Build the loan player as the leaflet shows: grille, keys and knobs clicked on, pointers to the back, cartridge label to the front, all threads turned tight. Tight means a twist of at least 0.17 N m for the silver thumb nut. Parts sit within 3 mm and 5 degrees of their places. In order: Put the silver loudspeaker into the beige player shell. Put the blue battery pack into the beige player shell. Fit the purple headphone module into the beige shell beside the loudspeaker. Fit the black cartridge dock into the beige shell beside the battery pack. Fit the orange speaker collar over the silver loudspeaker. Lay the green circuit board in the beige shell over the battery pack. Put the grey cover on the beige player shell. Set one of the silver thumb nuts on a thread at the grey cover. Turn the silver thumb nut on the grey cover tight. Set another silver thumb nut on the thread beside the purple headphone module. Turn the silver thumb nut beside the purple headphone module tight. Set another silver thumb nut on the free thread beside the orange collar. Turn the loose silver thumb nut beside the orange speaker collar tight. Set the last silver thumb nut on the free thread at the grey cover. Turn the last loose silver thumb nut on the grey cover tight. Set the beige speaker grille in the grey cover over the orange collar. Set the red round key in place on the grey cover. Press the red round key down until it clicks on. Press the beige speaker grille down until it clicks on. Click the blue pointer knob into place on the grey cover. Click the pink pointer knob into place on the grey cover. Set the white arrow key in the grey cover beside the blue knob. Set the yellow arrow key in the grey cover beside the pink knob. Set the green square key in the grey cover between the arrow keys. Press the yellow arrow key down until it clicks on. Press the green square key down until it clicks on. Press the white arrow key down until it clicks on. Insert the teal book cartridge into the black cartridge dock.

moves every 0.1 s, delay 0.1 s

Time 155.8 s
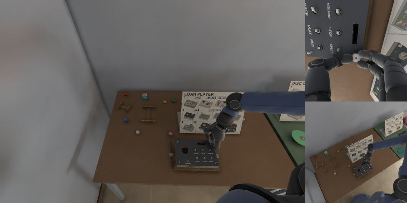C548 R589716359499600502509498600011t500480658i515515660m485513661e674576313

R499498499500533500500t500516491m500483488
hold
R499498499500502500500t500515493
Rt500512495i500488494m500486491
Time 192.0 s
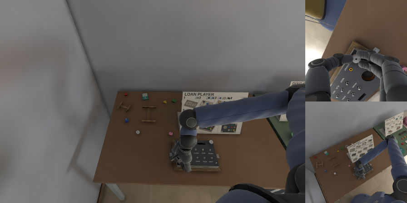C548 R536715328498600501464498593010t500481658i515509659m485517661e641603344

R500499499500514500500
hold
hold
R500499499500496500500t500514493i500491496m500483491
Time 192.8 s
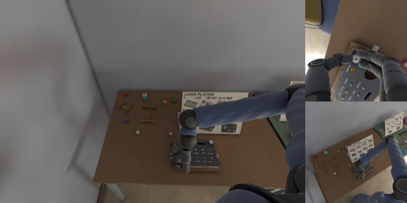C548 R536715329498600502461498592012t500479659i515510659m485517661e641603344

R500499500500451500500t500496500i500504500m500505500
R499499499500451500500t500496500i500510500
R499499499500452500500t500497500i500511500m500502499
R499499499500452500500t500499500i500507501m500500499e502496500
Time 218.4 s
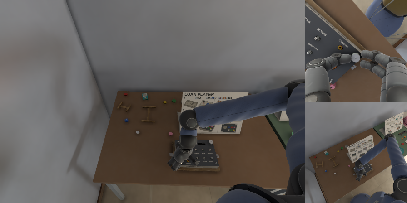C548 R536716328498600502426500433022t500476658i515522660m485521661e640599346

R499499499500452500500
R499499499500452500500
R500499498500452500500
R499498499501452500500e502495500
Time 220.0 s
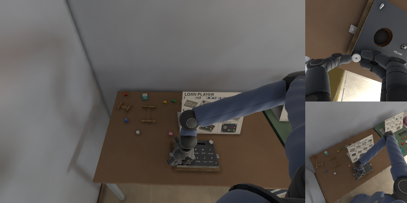C548 R536716328498600502592501540022t500477658i515522660m485521661e638594350

R499499499500452500500e500493502
R499498499500452500500
R499498499500454500500
R500499499500468500500
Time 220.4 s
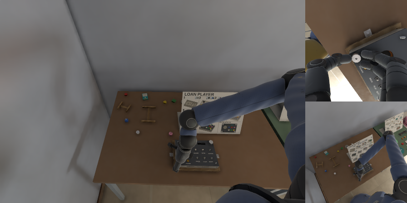C548 R536716328498600501544499590022t500477658i515522660m485521661e637592352

hold
R499499499501498500500
hold
R499498498500500500500
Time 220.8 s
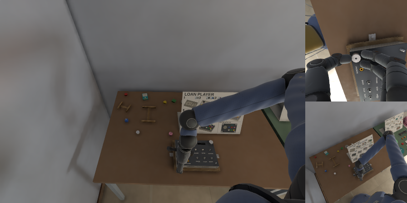C548 R536716328498600502525498597022t500477658i515522660m485521661e637591352

hold
R499499499t500502500i500497500m500497500
Rt500505500i500495500m500494500
Ri500495500
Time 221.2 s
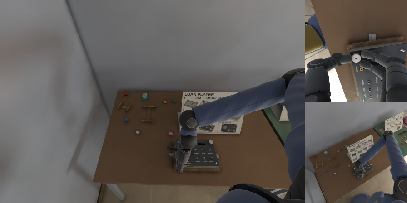C548 R536716328498600502525499597021t500478658i515521660m485521660e637591352

R500499499500501499500t500499500i500495500m500494500
R500499499500503499500i500495500m500499499
R499499499500507500500i500498500
R499499498500513500500t500506497i500497498m500495497
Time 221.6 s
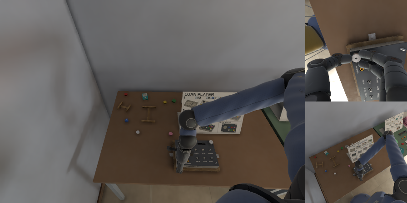C548 R536716328499600502527499596015t500478659i515516660m485516661e636592352

R500499498500526500500t500513494i500493495m500490495
R500499498500539500500t500513493i500491494m500488494e505501495
R500499498500547500500t500513493i500489494m500487494
R500499498500549500500t500515492i500488493m500486493
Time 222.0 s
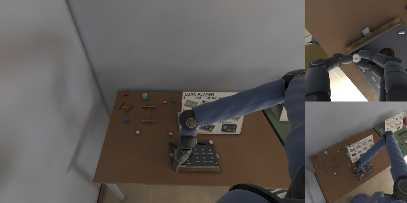C548 R536716328499600501566500575012t500480658i515515660m485516660e637592351

R500499498500549500500i500487492m500485492e505502495
R500499498500549500500t500515491
R499499498500549500500
R499499498500549499500
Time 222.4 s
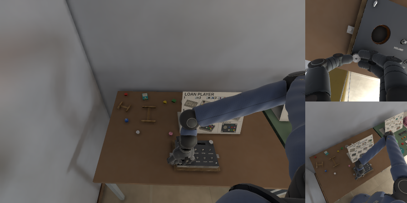C548 R536716328498600501599502512012t500480658i515515660m485516660e638593350

R499499499500548499500e503502497
R499499499500548500500
R499499498501549500500
R499499498501549499500e504503497
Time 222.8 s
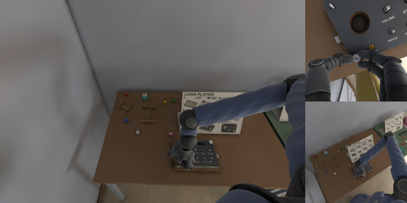C548 R536716328498600501588502452012t500481658i515515660m485516660e639595349

R499499498500548500500
R499499498500548500500
R499499498500549500500e504501496
R498499499500549500500
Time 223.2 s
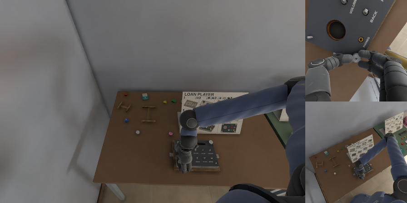C548 R537716328498600502535502406012t500481658i515515660m485516660e639597347

R498499499500549500500
R499499499500549499500
R499499499500549499500e503501498
R499499499500549500500
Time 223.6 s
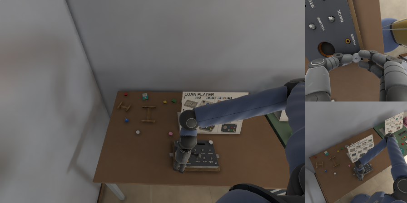C548 R536716328499600502464501407012t500481658i515515660m485516660e640599347

R499499499500549500500
R499499499500548500500
R499499499500548500500e504501496
R499499499500549500500
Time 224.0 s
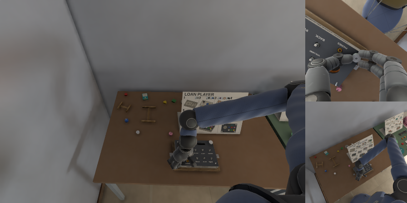C548 R536716328498600502408499461012t500481658i515515660m485516660e640600346

R499499499500549500500
R500499499500549500500e504501495
R500499499500545500500
R500499499500537500500t500513493i500488493m500486492
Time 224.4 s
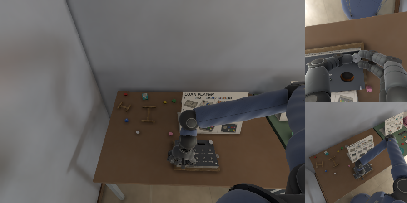C548 R536716328498600502403498522012t500481658i515515660m485516660e641601345

R500499499500529500500t500512494i500490494m500487493
R499499499500523500500t500513493i500489493m500485492
R499499499500516500500t500514493i500488493m500484491
R499499499500508500500t500514492
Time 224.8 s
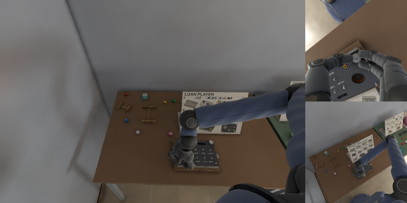C548 R536716328498600502422498563011t500481658i515514660m485517660e641602344

hold
hold
R500499499500511500500
R500499499500521500500e503497498
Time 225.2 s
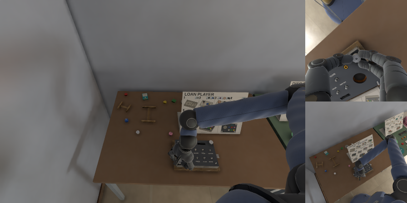C548 R536716328498600502427498568011t500481658i515514660m485517660e641602344

R500499499500525499500
R500499499500524499500
R500499499500516500500
hold
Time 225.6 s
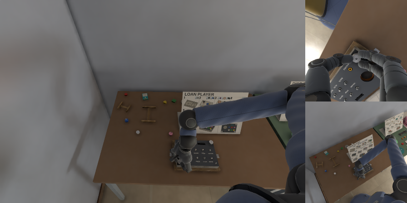C548 R536716328499600502454498589011t500481658i515513660m485517661e641603344

hold
Rt500511495i500492495m500487493
R500500499t500504498i500497498m500495498
Rt500499500i500501500m500501500
R500499499t500498500i500502500m500502500
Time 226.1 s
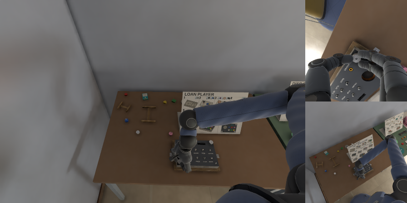C548 R536716328498600502455498589011t500481658i515513660m485517661e641603344

R500498499t500496500i500504500m500504500
R500496499t500495500i500505500m500505500
R499494499t500495501i500509500m500505500e502492502
R499492499t500498501i500507500e501488505
